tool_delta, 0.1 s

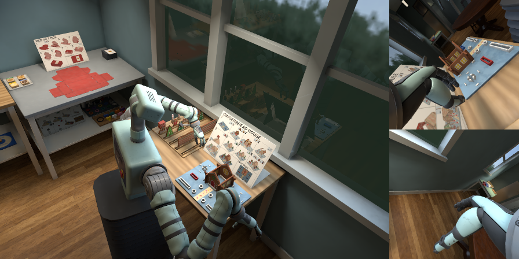R 261 1019 599, 0 100 0, 93 0 -35, 81, tips 13 -10 103, 18 89 104, 3 90 105. L 88 1159 1258, 4 100 -5, -66 6 75, 21, tips 13 -23 105, 18 -57 105, 3 -56 105. Base. Camera 1297, 3 64 77, 100 -5 0

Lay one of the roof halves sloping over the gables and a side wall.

R500500500500500500500 L488551496497500500501t500500500i500499500m500499500 B500500500
